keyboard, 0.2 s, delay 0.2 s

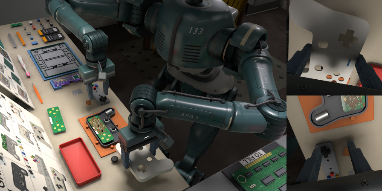R -125 656 791, 0 100 0, -85 0 -53, 47. L 23 653 515, 0 100 -1, -85 -1 -53, 77. Base. Camera 725, 3 64 77, 100 -5 0

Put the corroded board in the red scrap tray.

R> d6 s40 L> x10
